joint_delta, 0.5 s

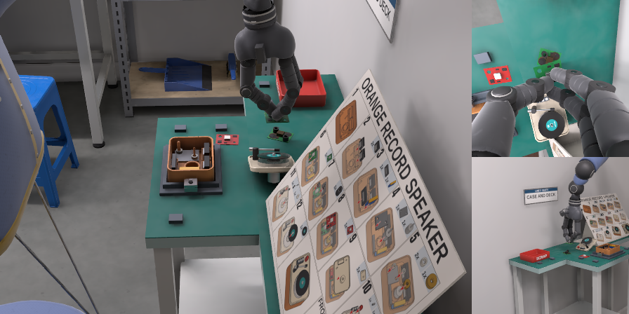R joints 138 1 -126 116 -46 21 -145, 635 112 882, 18 -3 -98, 95 -24 18, 0, tips 0 -6 175, 15 9 178, -15 4 176. Torso joints 482. Camera 510 -901 1505, 4 81 -59, 100 -5 0

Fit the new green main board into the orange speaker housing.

R549539550658503470608500t500515492i500486493m500490495
